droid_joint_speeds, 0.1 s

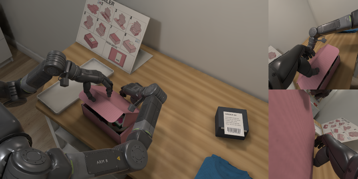R joints 54 15 -51 53 94 -64 -71, 557 -22 42, 3 26 -97, 10 96 26, 52, tips 15 14 124, 21 80 125, 4 80 125, -12 81 121, -28 83 109. L joints 33 14 -36 123 30 -86 27, 418 -12 188, 6 -28 -96, -84 50 -19, 47, tips 15 -16 124, 21 -78 125, 4 -78 125, -12 -78 122, -28 -80 109. Torso joints 333. Base. Camera -38 -626 1047, 49 46 -74, 68 -73 -1

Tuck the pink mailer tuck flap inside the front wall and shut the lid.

[-0.02, 0.01, 0.00, 0.03, -0.01, 0.01, 0.02, 0.47, 0.000, 0.000, 0.000, 0.000, 0.000, 0.000, 0.000, 0.000, 0.000, 0.000, 0.000, 0.000, 0.000, 0.000, 0.000, -0.23, 0.11, 0.01, 0.14, -0.15, 0.33, -0.07, 0.51, 0.000, 0.000, 0.000, 0.000, 0.000, 0.000, 0.000, 0.000, 0.000, 0.000, 0.000, 0.000, 0.000, 0.000, 0.000, 0.000, 0.000, 0.000, 0.00]
